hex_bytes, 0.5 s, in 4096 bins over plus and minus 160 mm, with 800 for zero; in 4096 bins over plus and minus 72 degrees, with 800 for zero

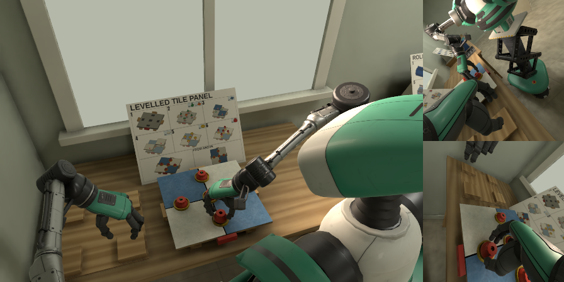R 25 712 590, 2 100 1, -91 1 40, 37, tips 15 21 124, 24 72 125, 7 73 125, -10 41 65, -22 39 58. L -230 641 466, -1 100 1, -99 -1 -14, 42, tips 15 -18 124, 24 -75 126, 6 -75 125, -10 -40 66, -21 -39 60. Base. Camera 798, 0 60 80, 100 0 0

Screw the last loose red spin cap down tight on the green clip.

80A7EF8017F87F434C9E380080080080080080080080080080180181380B7FF80E80080080080080080091A800800800800800800800800800800800800800800800800800800
